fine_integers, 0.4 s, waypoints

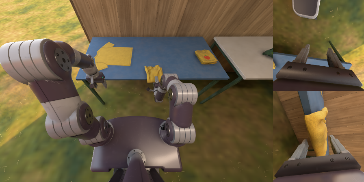R 558 -191 8, 98 -1 -18, 18 0 98, 74. L 367 256 201, 0 0 -100, 0 100 0, 60. Base. Head 0 60. Camera 9 0 750, 50 0 -87, 0 -100 0
55773,-19135,753,13422,13330,11102,7358,36736,25636,20068,28,31410,-25,5975,0,0,0,2,10468

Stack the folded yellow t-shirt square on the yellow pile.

55835,-19117,761,13426,13333,11101,4478,36744,25637,20066,27,31409,-28,5975,14,-6,0,-2,10468
